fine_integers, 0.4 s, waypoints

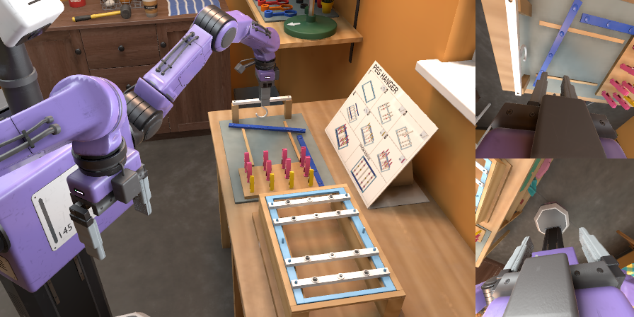R 346 -97 424, 0 0 -100, 0 -100 0, 94. L 136 782 147, 0 -1 -100, 62 -78 1, 30. Base. Camera 752 -411 910, -42 68 -60, 86 51 -2
34567,-9675,42426,-31406,-2,-5,9400,13567,78210,14744,29579,10324,1,2977,0,0,0

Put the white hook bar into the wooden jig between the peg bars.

34549,-9666,42428,-31416,0,-6,9400,7803,85244,13157,29660,10335,18,2977,1,0,0
